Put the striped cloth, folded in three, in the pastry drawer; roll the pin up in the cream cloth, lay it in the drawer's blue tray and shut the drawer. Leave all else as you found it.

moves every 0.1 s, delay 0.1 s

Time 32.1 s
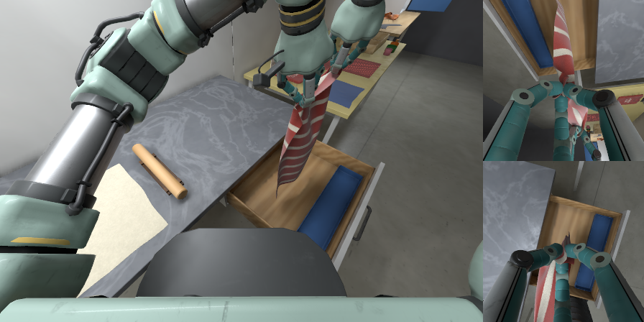C550 R565544374517592535557520420004t500490647i507505648m489504647e602502302 L535548341531592523412519543003t500508647i510496647m494492646e456526326 E500550

R493536505493500504500 L494536504494501505500
R493535504493499504500 L493536504494501505500
R493532503494499504500 L493533504495501505500
R495523502 L494523502496500504500
hold
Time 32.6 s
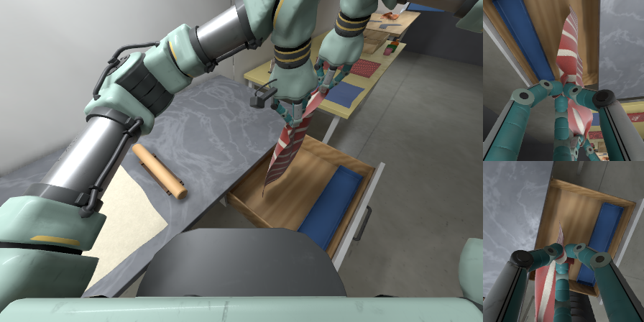C551 R563560376511596525557515419003t500490647i507505648m489504647e602511308 L533564343524596514411516543003t500508647i510496647m494493646e455536328 E500550

L498503499
R499499498500500500500
R499498498
hold
hold
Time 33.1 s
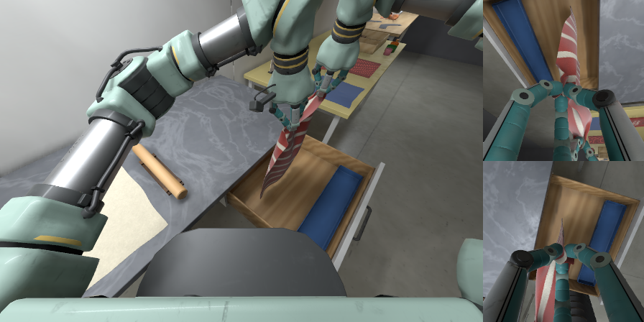C551 R563561377510596525557515419003t500490647i507505648m489504647e602512308 L533565343523596513411515542003t500508647i510496647m494493646e456536328 E500550

hold
R497498499 L498498499
L497498499
hold
hold
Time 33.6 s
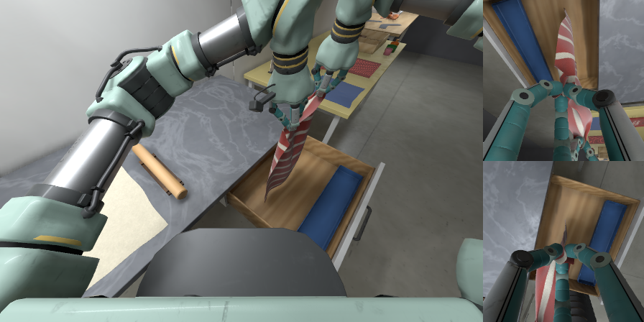C551 R562561377510596525557515419003t500490647i507505648m489504647e602512308 L532565343523596513411515542003t500508647i510496647m494493646e455536328 E500550

hold
hold
hold
hold
R505508492496500499500 L506507492497501499500
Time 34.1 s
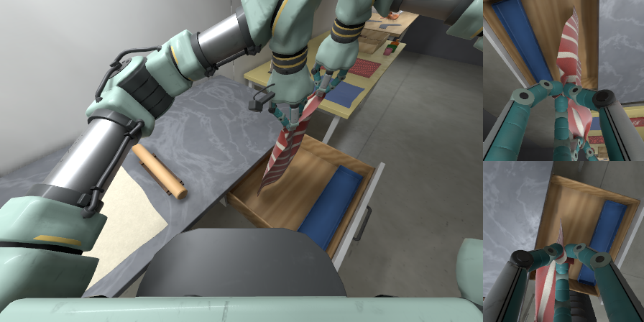C551 R562561377510596525557515419003t500490647i507505648m489504647e602512308 L532565343523596513411515542003t500508647i510496647m494493646e455536328 E500550

R513519486493500497500 L513516485494501497500
R523533477490500498500 L523531477490502496500
R531543472490500499500 L530542472488502495500
R534550468491500502500 L534550469487502496500
R536554467493500503500 L535554468487502496500e529554493
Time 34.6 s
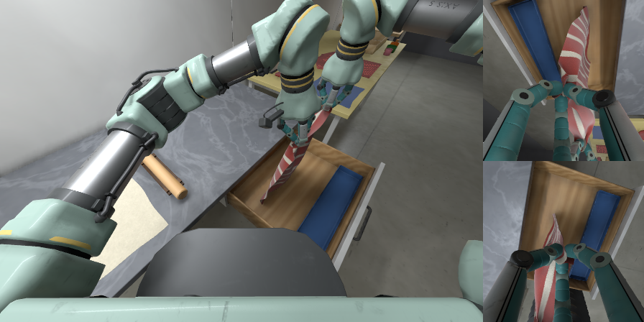C551 R570572370512598515557506418003t500491647i507505648m489504647e607515307 L540575336527596502412524542003t500508647i510496647m494493646e460544328 E500550

R536555467494500504500 L535555467488502497500e529555489
R532555469495500505500 L532555470489502497500e525549488
R518556482497500506500 L517556482494501502500e515534491
R500557497500500508500 L500557498499500507500
R482557513503500510500 L482557513505500512500
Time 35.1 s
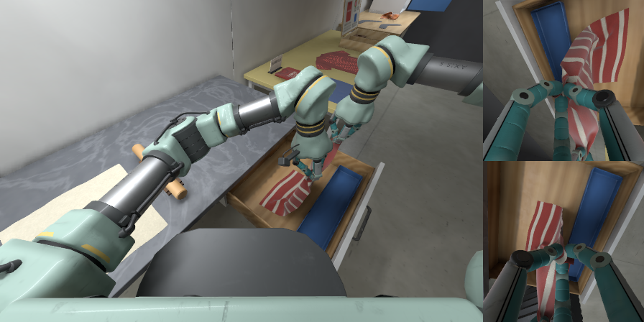C550 R581597359504600508557504418003t500491647i507505648m489504647e621532299 L552600326527596488413529540003t500508647i510496647m494493646e469566325 E500550

R472557523504500511500 L471557523509500515500
R466556528505499511500 L466556528511500517500
R465556530506499511500 L465555529512500518500e497499501
R465555530507499511500 L465555529512500518500e499500500
R465555530507500511500 L465555529512500518500e503502499
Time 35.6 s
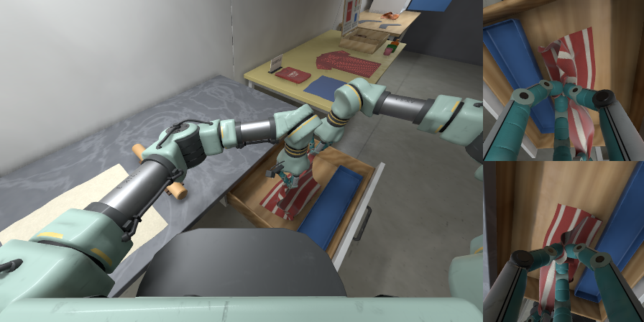C551 R569621370489598514556518419003t500491647i507505648m489504647e617549306 L539624336505600501409504542003t500508647i510496647m494493646e467568325 E500550

R464555530507500511500 L465555529512500518500e506504497
R466556528506500510500 L467555527512500517500e511509495
R480557516502500505500 L481555515m518514486
R498557500497500499500 L498555499502501504500
R518553483493500492500 L517550482496501497500
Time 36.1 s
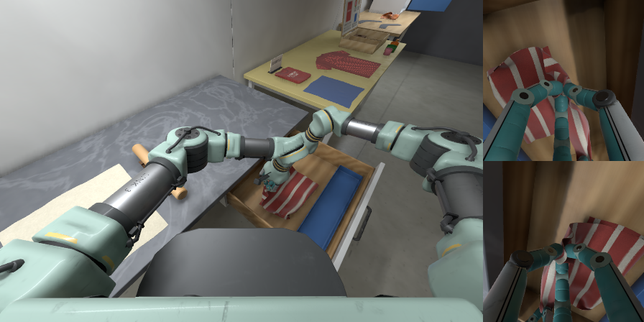C551 R559644379479596518554527420003t500491647i507505648m489504647e607566311 L529647346485598514411481541003t500508647i510496647m494493646e471573322 E500550

R531546470490500488500 L530543471493500493500
R541537462489500487500 L539532463492500490500
R545528458489500487500 L542522460492500490500
R542521461491500489500 L538515464493500491500
R535516467492500491500 L532511470494500493500
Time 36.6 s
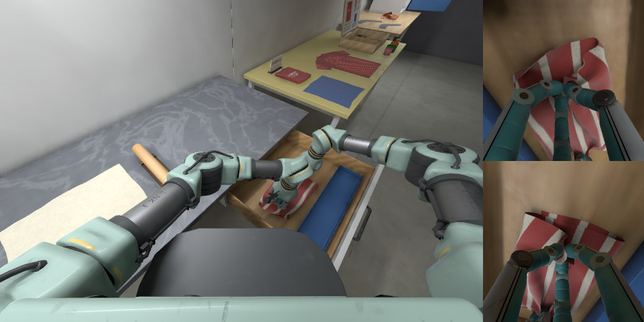C551 R574660366495600504556506418003t500491647i507505648m489504647e609570308 L544661332496600503410495543003t500508647i510496647m494493646e479586314 E500550

R526514475 L522511478
R518513482 L516511484
R510509489 L509508490
R505504494 L504504494500500499500
hold
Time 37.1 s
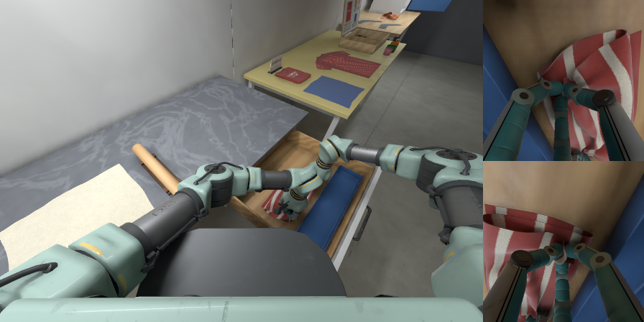C550 R582665359499600500557500418003t500491647i507505648m489504647e612571306 L550665327500600500410500543003t500508647i510496647m494493646e484589311 E500550

hold
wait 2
Rt500517491i478486484m520491487 Lt500485491i479510486m517513487
R500498499t500505495i491493491m509497493 L498500498t500497496i491503493m505507494
R500498500t500486499i511505498m491508499 Lt500516500i509492499m487496500
R501498501t500476500i523512499m481513500 L497500497t500520500i520486500m477490501
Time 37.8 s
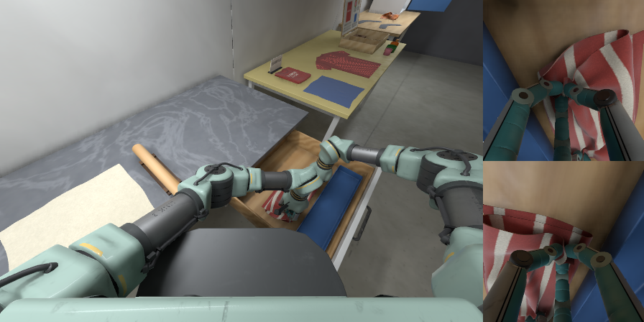C550 R582666359499600500557500418006t500488646i508505646m489504645e613571305 L551666326500600500410500543006t500511645i510496645m492494645e484590310 E500550

R501498501t500475500i525514500m478515501 L497499497t500526501i523485502m475488502
R501498501t500485500i517509500m485509501 L497498497t500516500m484492501
R501498501t500495500i507504500m494504500 L497498497t500507500i509494500m494497500
R501498501m499500500 L497498497i505497500
R501498501 L497499496
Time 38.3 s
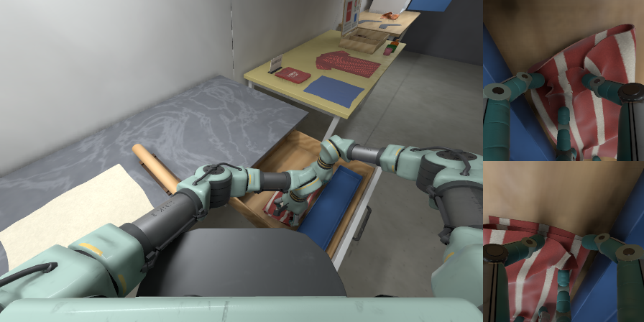C550 R583666359499600500557500418055t500464646i531518646m469518646e613571305 L550666325500600500410500543056t500535646i532481646m469483647e483590311 E500550

R501498501
R502498501 L497501496i501500500
Li500501500
R502499501 L497502496i499501500
L498502496i499501500
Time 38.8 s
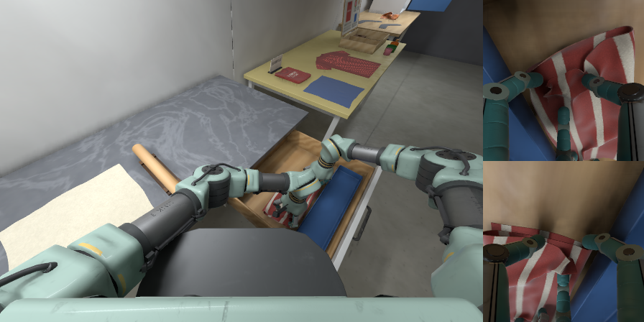C550 R584665360499600500557500418055t500465646i531518646m469517646e612571306 L549666324500600500410500543056t500535647i533481646m469483647e482590311 E500550

R501498501 L497502496i499501500
R501498501 L497502496i499501501
L497503496
R501498500 Lm502499500
hold
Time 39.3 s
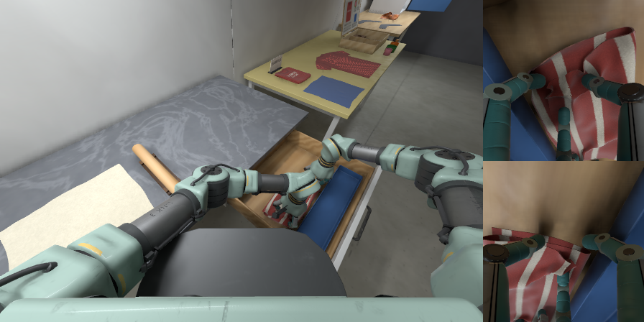C550 R585666361499600500557500418055t500465646i531518646m469517646e612571306 L549666324501600500410500543054t500535646i529483646m469483647e481591311 E500550

hold
Lm502499500
R499494499 L497496498
R499485498 L497482498m502499500
R498472498 L497465499m502500500
R497460497 L498446500
R497452497 L498436500m499501500
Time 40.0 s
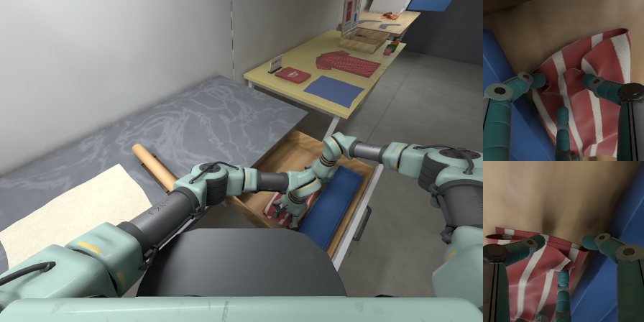C551 R585662361499600500557500418055t500465646i531518646m469517646e613569305 L548663323500600500410500543054t500535647i530483647m471482646e480589312 E500550

R497448497 L498431500
R497446497 L498430500
R497445496 L497430500
R497445495 L492431500
R497445494 L485433500500501500500
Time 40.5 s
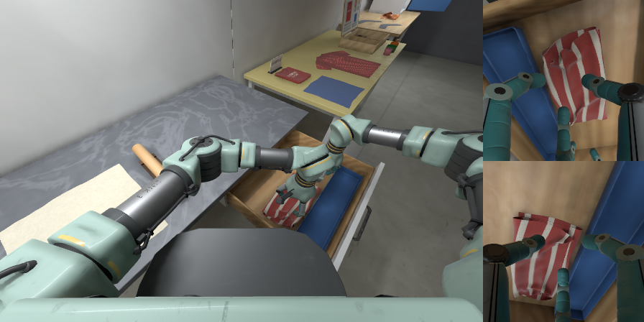C551 R584640360500600500557500418055t500465646i531518646m469517646e619555303 L548633324500600501410500543054t500535647i531483647m470483646e477569321 E500550

R496445492 L473438500500505500500
R496446489 L461445500500511501500
R495447484 L450455499499517501500
R495449480500500499500 L442464499499519501500
R494451476 L437471499499520501500
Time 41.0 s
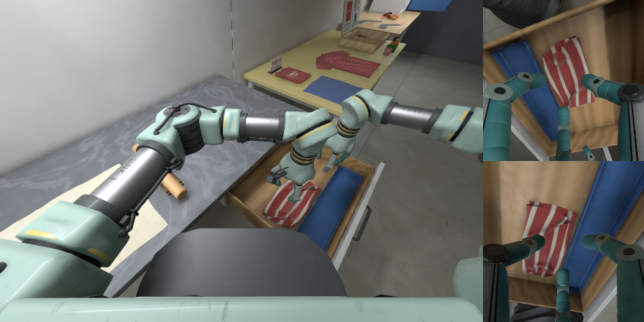C551 R583619356500600500557500418055t500465646i531518646m469517646e623544299 L535611324500600501416500554054t500535647i531483647m470483646e462554328 E500550

R494453473 L435475499500520501500e439484506
R494458473 L437478499500519501500e440484503
R495464476 L444481499500517501500
R496474482 L457485499499513500500
R498484489 L474490499
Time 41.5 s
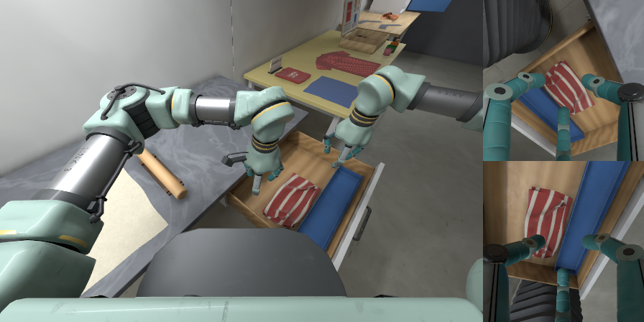C550 R581602346500600501557500418055t500465646i531518646m469517646e628536293 L511602324500600501433499574054t500535647i531483647m470483646e440547329 E500550

L488495499
L496498499500501501500
hold
hold
hold
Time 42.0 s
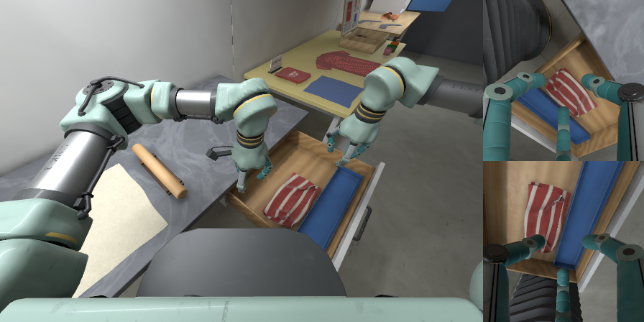C551 R581599345500600500556500417055t500465646i531518646m469517646e628535292 L506600324499600500436500577054t500535647i531483647m470483646e437545329 E500550

B499502505
B498506514
L498499499 B497511526
B495515538
B493519548
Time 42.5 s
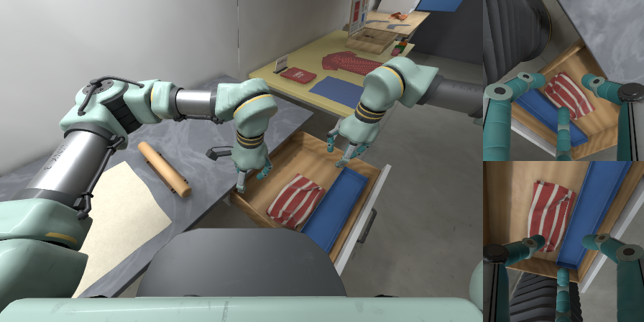C550 R580599345500600500557500417055t500465646i531518646m469517646e625535294 L505600324499600500436499577054t500535647i531483647m470483646e433545327 E500550

R497497498 B492523558
B491526566
R499498498 B489529573
B488531577
B487532581
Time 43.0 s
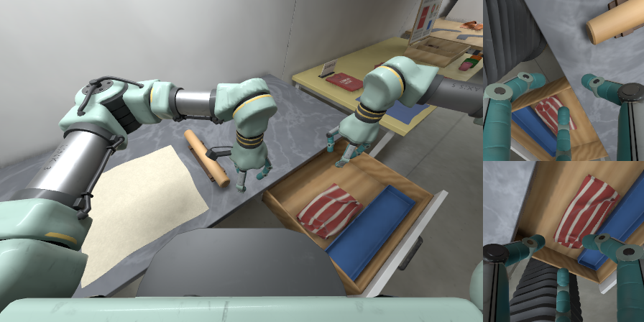C551 R581599344500600500557500417055t500465646i531518646m469517646e624535295 L506600324499600500436499577054t500535647i531483647m470483646e432545326 E500550

B487533584
B487533584
B488532582
B488531578
B489529574
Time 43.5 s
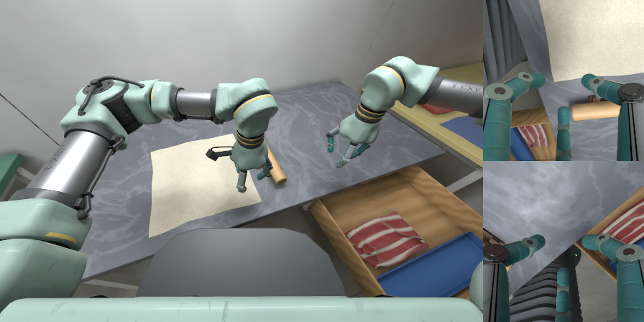C551 R581599344500600500557500417055t500465646i531518646m469517646e629535292 L506600324499600500436500577054t500535647i531483647m470483646e437545328 E500550

B490527567
B491523559
B493520550
B494516540
B496511528
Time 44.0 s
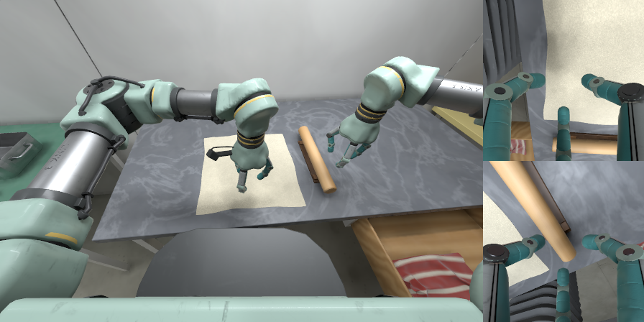C550 R581599345501600500556500417055t500465646i531518646m469517646e627535294 L507600324499600500436500577054t500535647i531483647m470483646e436545328 E500550

B498506516
hold
hold
hold
hold
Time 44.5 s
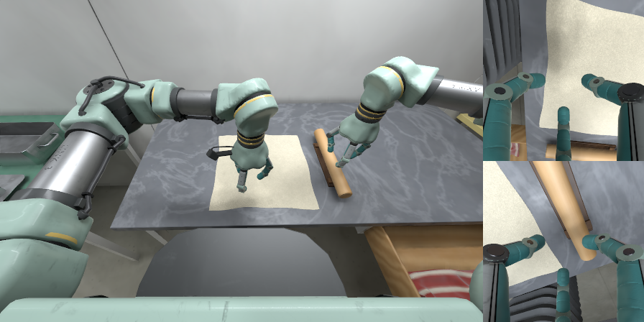C550 R581599345500600500556500417055t500465646i531518646m469517646e628535292 L506600324499600500436500577054t500535647i531483647m470483646e437545329 E500550

hold
hold
hold
hold
hold
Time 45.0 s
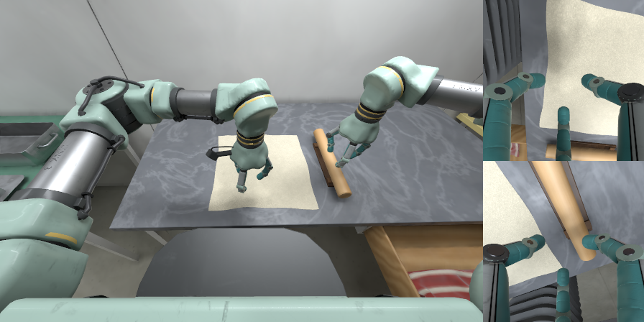C550 R581599345500600500557500418055t500465646i531518646m469517646e628535292 L506600324499600500436499577054t500535647i531483647m470483646e437545329 E500550

R501499502500492500500t500493500i506503500m494504500 L495499497500502500500i498501499m501500500
R502498505500485500500t500484500i513508500m487508500 L489498495500503500500t500495499i492504498m506503499
R503498508500478500500t500479500i519511500m481511500 L483498494500505500500t500497500i497502500m503501500
R504498509500476500500t500484500 L479498493500507500500t500495499i494503499m506503499
R505499509500475500500 L476498491500508500500t500490497i488507496m512507496
